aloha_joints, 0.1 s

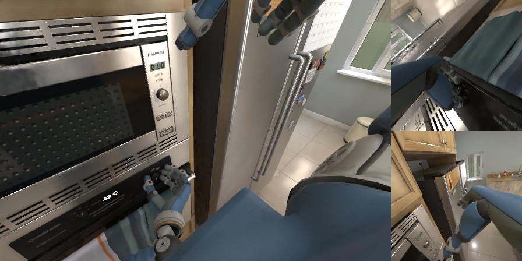R joints 14 142 -120 140 125 109 -11, 309 -330 1627, 66 -9 -75, -3 -100 9, 154, tips 26 -17 196, 37 167 199, 7 168 200, -22 168 194. L joints 40 7 84 111 149 -73 -36, 514 -214 1079, 100 0 1, 0 89 46, 50, tips 26 -37 198, 38 -113 199, 7 -112 199, -22 -114 194. Torso joints 491. Camera 82 -60 1668, 60 -51 -62, -64 -77 0
[0.702, 0.122, 1.473, 1.943, 2.593, -1.271, -0.625, 0.32, 0.026, -0.037, 0.198, 0.038, -0.113, 0.199, 0.007, -0.112, 0.199, -0.022, -0.114, 0.194, 0.238, 2.478, -2.087, 2.451, 2.185, 1.901, -0.200, 1.00, 0.026, -0.017, 0.196, 0.037, 0.167, 0.199, 0.007, 0.168, 0.200, -0.022, 0.168, 0.194, 0.491]

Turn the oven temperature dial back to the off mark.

[0.763, 0.111, 1.420, 1.941, 2.622, -1.308, -0.565, 0.32, 0.026, -0.037, 0.198, 0.037, -0.113, 0.200, 0.007, -0.112, 0.200, -0.022, -0.115, 0.194, 0.239, 2.477, -2.087, 2.452, 2.186, 1.901, -0.199, 1.00, 0.026, -0.017, 0.196, 0.037, 0.167, 0.199, 0.007, 0.168, 0.200, -0.022, 0.168, 0.194, 0.492]
